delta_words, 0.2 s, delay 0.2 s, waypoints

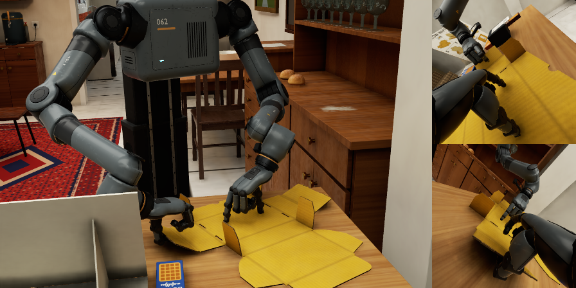R -106 562 1054, 26 95 17, 79 -31 53, 30, tips 17 15 108, 27 78 109, 6 44 75, -13 40 67. L 61 573 1174, -1 100 -2, 84 2 54, 62, tips 17 8 123, 28 -98 126, 6 -44 75, -13 -40 67. Base. Camera 589, -1 30 95, 100 3 0

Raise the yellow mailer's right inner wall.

R right 32 up 61 away 20 tipaway 7 tipright 10t500500500i500500500m500500500r500500500 L right 4 down 10 away 3 tipaway 1 tipright 1 close 15t500498500i499511502m500500500r500500500 B500500500
